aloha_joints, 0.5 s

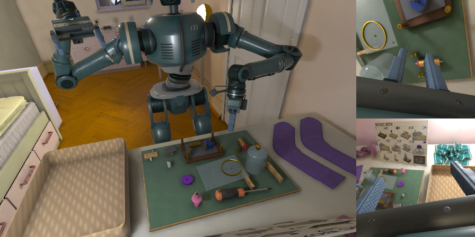R joints -1 66 67 138 -82 91 18, 324 -350 465, 86 28 -43, 32 -95 1, 110. L joints 65 46 -79 122 -118 80 -48, 408 121 118, 22 -16 -96, -81 51 -27, 30. Torso joints 407. Base. Camera 993 -201 590, -82 15 -55, 23 97 -7
[1.142, 0.799, -1.383, 2.128, -2.060, 1.402, -0.832, 0.27, -0.025, 1.148, 1.169, 2.415, -1.429, 1.582, 0.314, 1.00, 0.407, 0.000, 0.000, 0.000]

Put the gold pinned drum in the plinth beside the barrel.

[1.211, 0.853, -1.475, 2.025, -1.944, 1.400, -1.618, 0.27, -0.025, 1.149, 1.169, 2.415, -1.429, 1.582, 0.314, 1.00, 0.407, 0.000, 0.000, 0.000]
